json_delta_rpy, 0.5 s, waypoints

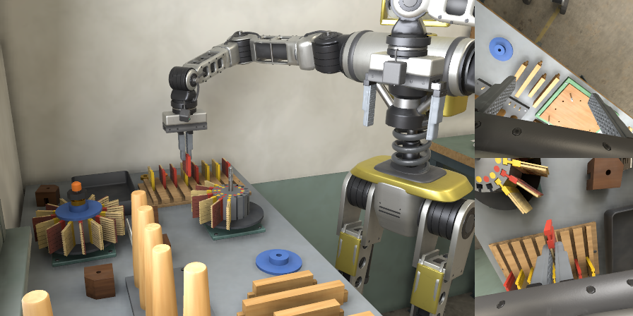R 367 -450 155, 0 0 -100, 92 -40 0, 6. L 369 164 360, 0 0 -100, 0 100 0, 110. Base. Camera 1144 577 585, -65 -69 -32, -73 69 0

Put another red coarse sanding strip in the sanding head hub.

{"right": {"position": {"x": -41.9, "y": 95.2, "z": 2.3}, "rotation": {"roll": 0.0, "pitch": 0.0, "yaw": 0.3}, "grip": 0.00}, "left": {"position": {"x": 0.1, "y": -0.2, "z": 0.1}}}
